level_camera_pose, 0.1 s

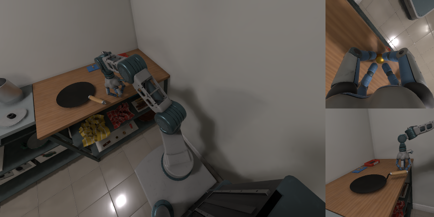R -337 634 598, 0 100 0, -76 0 -65, 29, tips 0 -26 156, 22 0 155, 0 22 155, -22 0 155. Base. Camera 662, 0 81 59, 100 0 0
R416658400500600500424500435029t500500500i500500500m500500500r500500500 B500500500

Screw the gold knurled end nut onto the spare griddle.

R416660400500600500424500435031t500501500i500500501m500500501r500500501
